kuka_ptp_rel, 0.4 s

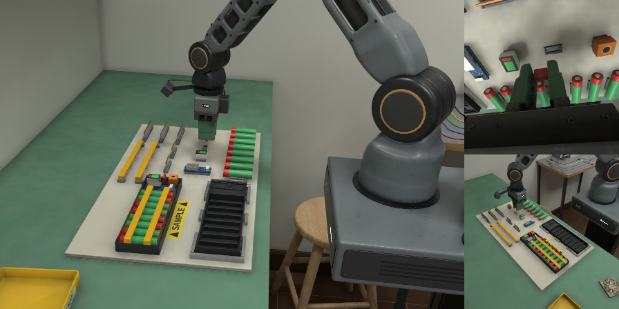R joints 31 37 104 0 39 -32, 453 -236 61, 0 -1 -100, 3 -100 1, 18. Torso joints 515. Base. Camera 291 849 559, 8 -89 -45, -99 -12 5

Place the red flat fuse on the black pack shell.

PTP_REL {A1 -7.28, A2 -9.52, A3 15.30, A4 0.47, A5 -5.64, A6 6.46}
GRIP(0.0)
